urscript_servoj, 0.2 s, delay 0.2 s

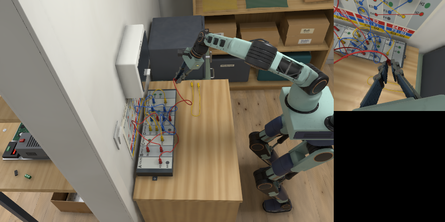R joints -29 49 -73 105 -96 -57 72, 618 -163 977, 52 2 -86, 45 -86 25, 12. Torso joints 328. Base. Camera 506 942 2005, 12 -65 -75, -99 -7 -10
servoj([-0.5126, 0.8553, -1.2668, 1.8265, -1.6674, -0.9887, 1.2588])
rq_move(232)
set_torso([0.328])
set_base([0.000, 0.000, 0.0000])

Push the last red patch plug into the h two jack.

servoj([-0.1418, 1.0315, -1.0174, 1.5414, -1.4232, -1.1140, 1.2965])
rq_move(255)
set_base([0.000, 0.000, 0.0001])
